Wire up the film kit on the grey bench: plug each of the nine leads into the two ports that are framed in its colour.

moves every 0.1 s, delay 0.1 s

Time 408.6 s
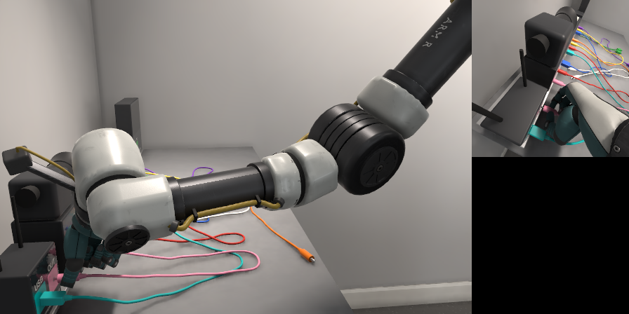C516 R441579364467592480486516598000t517539605i518559608m507545563r490544556l478542551e539530368

R493496497
R491496497
R491496497
R493496497
hold
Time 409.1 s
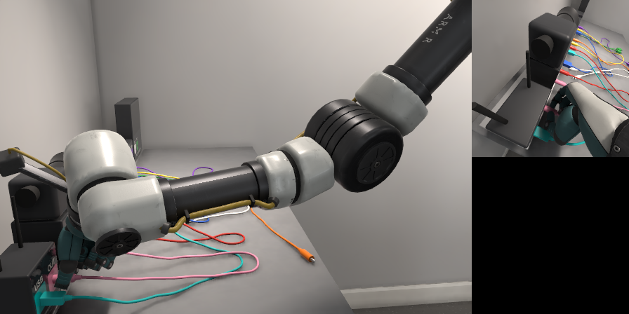C516 R440579364467592481488516598000t517539605i518559608m507545563r490544556l478542551e538528366

hold
R497496499500500500500t505523483i507473481
R500498500t502509495i502489495
Rt500499500i500501500
R500498499t500497500i500503500
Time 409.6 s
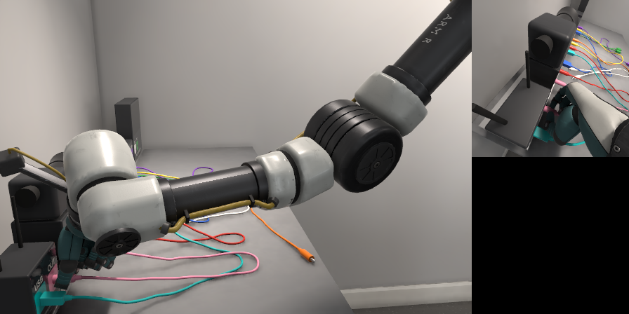C516 R440579364467592481488516598000t517538606i518559608m507545563r490544556l478542551e538529366

R500496498t500496500i500505500
R501494499i500502500m500499503r500499502l500499501
R504490500t500492500i499506499m500499505r500498503l501498504
R508486500t500494501i499504499m500500506r500496504l500499503
R515480499502501502500i499502500m500500506r500499504l501499505
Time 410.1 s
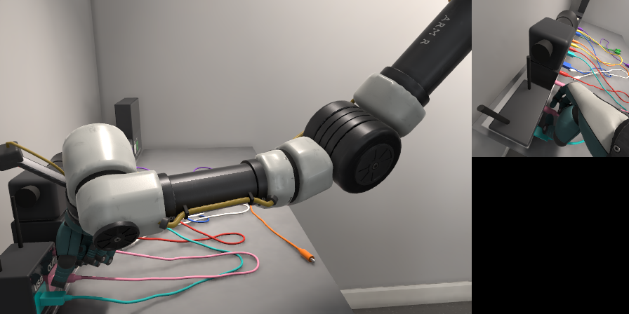C516 R441576363467592481488516598010t517530606i517566608m507544567r490541559l478540554e539529367

R522477498504501504500m500500506r500500504
R530478495506501507500i500499500r500500503l501499504
R535482492508502509500r500500502
R531487492508502508500m500500501r500500502
R522492495506501505500r500500502l500500502
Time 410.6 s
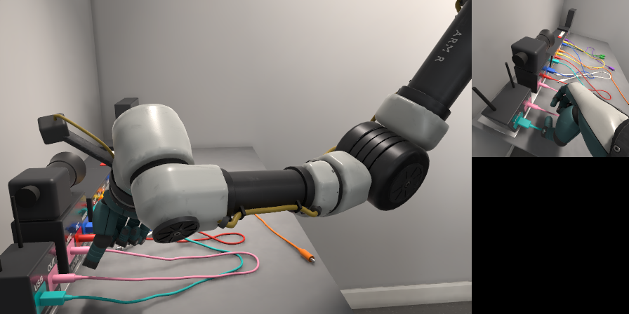C516 R455566361455589492489503599011t517528607i517566608m507544573r490541564l479539558e552538370

R512497497503500503500r500500502
hold
hold
Rm500500501
Rr500499501
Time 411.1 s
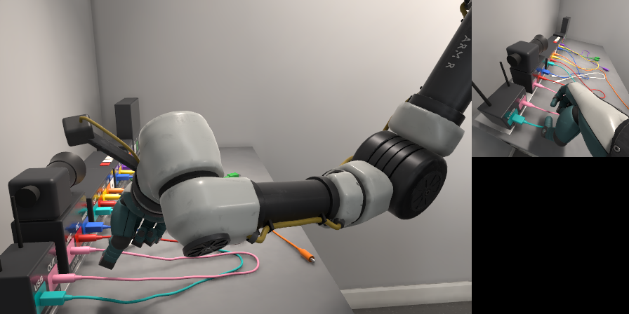C516 R457566361453588495489500599011t517528607i517566608m507544574r490541566l478539560e555539369

hold
B500499500
B498497500
B497495500
B495492500
B493489500
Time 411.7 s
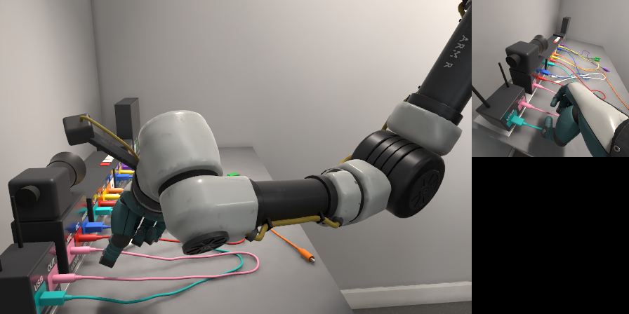C516 R457566363453588495489500599011t517528607i517566608m507544574r490540566l478539560e555539372

B491486500
B490483500
B489481500
B487478500
B486476500
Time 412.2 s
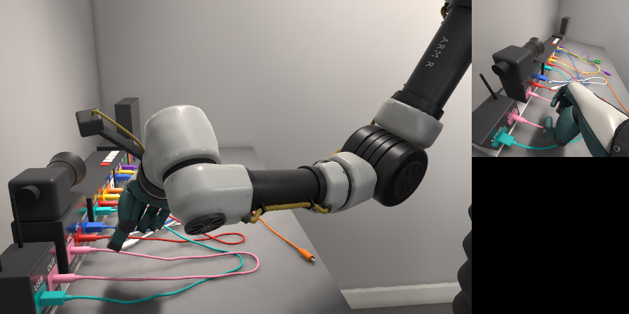C516 R456566374453588495489500599011t517528607i517566608m507544574r490540566l478539560e554539383

B484474500
B483472500
B482469500
B481468500
B479466500
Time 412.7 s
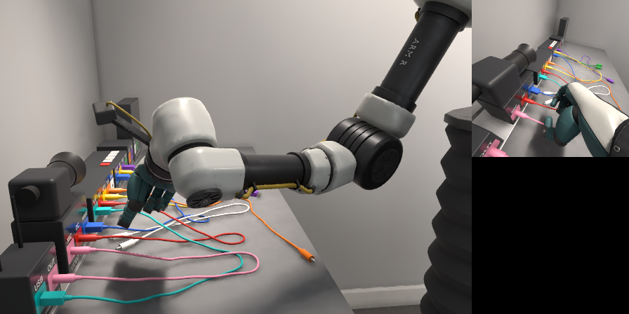C516 R454566393453588495489500599011t517528607i517566608m507544574r490540566l478539560e552539402

B478464500
B478463500
B477462500
B476461499
B476460499
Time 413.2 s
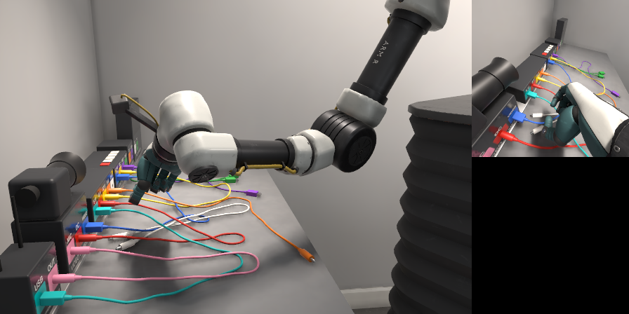C516 R452566417453588495489500599011t517528607i517566608m507544574r490540566l478539560e550539426

B476460500
B476459500
B475458500
B475458500
B475458500
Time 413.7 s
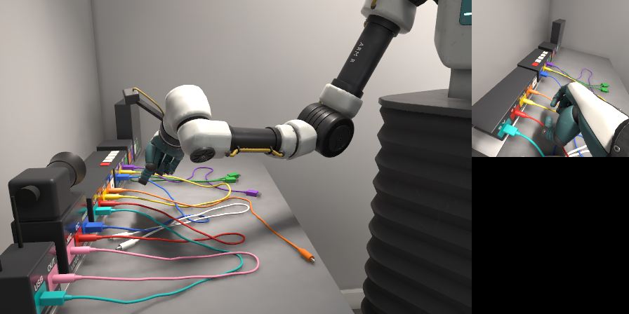C516 R449566443453588495489500599011t517528607i517566608m507544574r490540566l478539560e547539452

B475459500
B475459500
B476461500
R501498499 B477461500
B478462500
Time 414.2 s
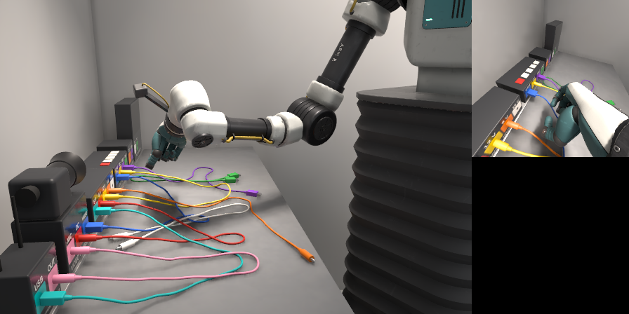C516 R447566469453588495489500599011t517528607i517566608m507544574r490540566l478539560e544539478

B478463500
B479465500
B480466500
B481468500
B482470500
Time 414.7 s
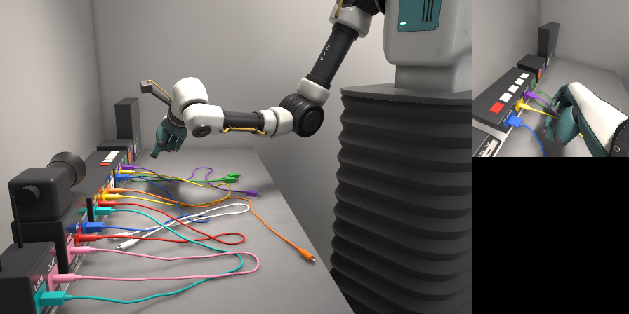C516 R444566492453588495489500599011t517528607i517566608m507544574r490540566l478539560e542539500

B483473500
B485475500
B486477500
B487479500
B489482500
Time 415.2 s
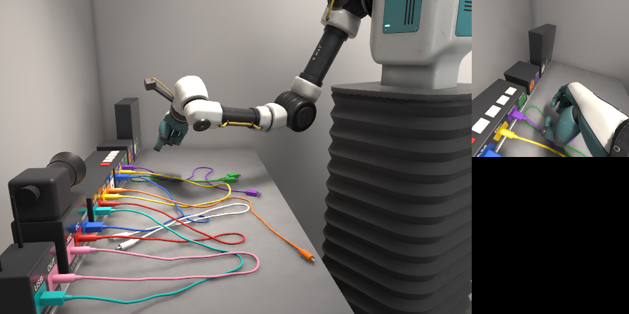C516 R443566508453588495489500599011t517528607i517566608m507544574r490540566l478539560e541539516

B491484500
B493487500
B494490500
B495493500
B497495500
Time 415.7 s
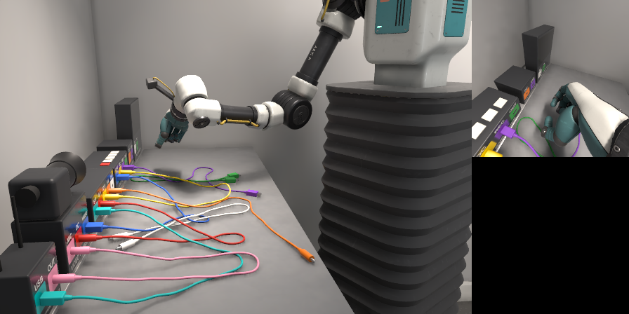C516 R442566515453588495489500599011t517528607i517566608m507544574r490540566l478539560e540539524

hold
hold
hold
hold
hold
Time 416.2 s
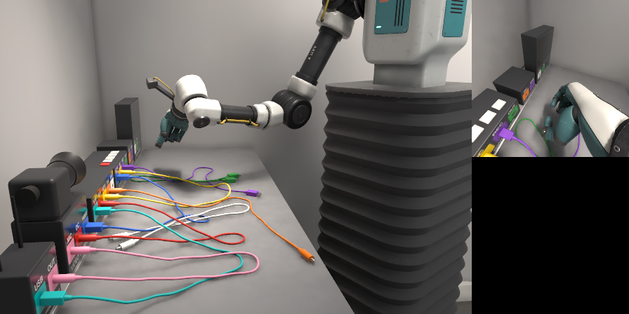C516 R442566516453588495489500599011t517528607i517566608m507544574r490540566l478539560e540539524

hold
R501504500
R501511501
R500521501
R499526502
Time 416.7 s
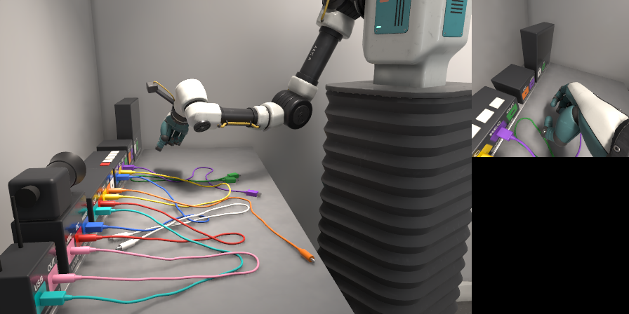C516 R442573516453588495489500599011t517528607i517566608m507544574r490540566l478539560e541540524

R500522502
R500514501
R501507500
hold
hold
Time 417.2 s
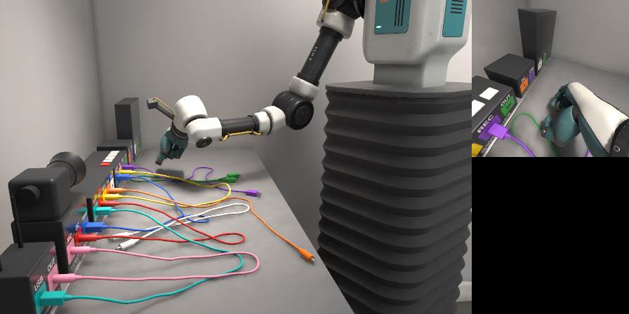C516 R441579517453588495489500599011t517528607i517566608m507544574r490540566l478539560e541540524

hold
R495499499500498500500t501503499i501497499r500500499
R488502498500497500500t501512495i502489495m500500498r500501498l501500498
R480505496500495500500t501505498i501495498m500500499r500500499l501500499
R477508495501494500500t501513494i502488494m500500497r500501498l500500498
R480510494501495500500t500495503i499505503m500500501r500500501l500500501
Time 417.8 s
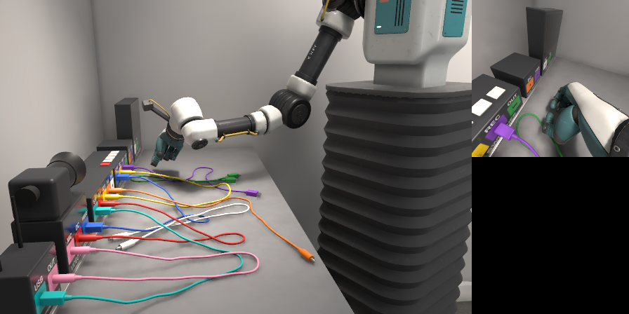C516 R435581516454588492484500599000t518536604i519558605m507544573r490540565l479539559e536537521

R486512494500497500500
R492512495
R496511497
R499507498
R501504499t499505500i500495500
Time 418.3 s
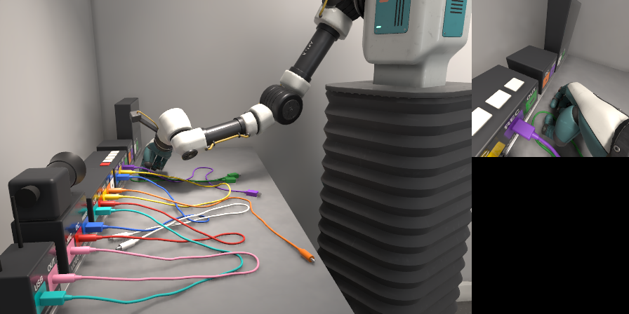C516 R429588513454589491480500598007t518531607i518563607m507544574r490540566l479539560e532535517

hold
Rt500504500
Rt500502500i501495500
R501499500i501495500
hold
